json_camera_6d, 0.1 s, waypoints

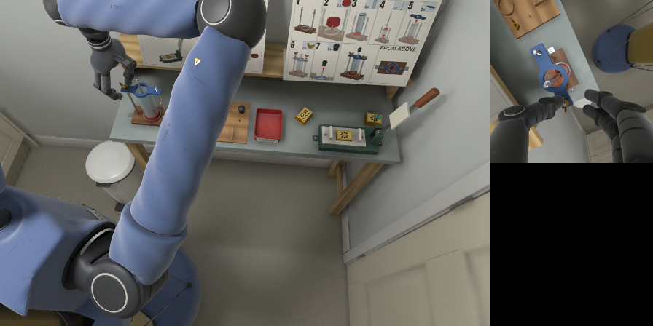R -399 -253 1048, -2 43 90, -57 74 -37, 34, tips 0 -25 175, 15 32 178, -15 32 178. Base. Camera 1856, 1 -44 -90
{"arm": {"position": [-0.399, -0.253, 1.048], "rotation": [0.821, 0.523, -0.229, -0.571, 0.735, -0.365], "gripper": 0.034, "thumb": [0.000, -0.025, 0.175], "index": [0.015, 0.032, 0.178], "middle": [-0.015, 0.032, 0.178]}, "base": [0.000, 0.000, 0.000]}

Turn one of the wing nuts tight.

{"arm": {"position": [-0.391, -0.269, 1.025], "rotation": [0.820, 0.524, -0.231, -0.572, 0.736, -0.363], "gripper": 0.034, "thumb": [0.000, -0.027, 0.176], "index": [0.015, 0.031, 0.178], "middle": [-0.015, 0.030, 0.178]}, "base": [0.001, 0.000, 0.000]}
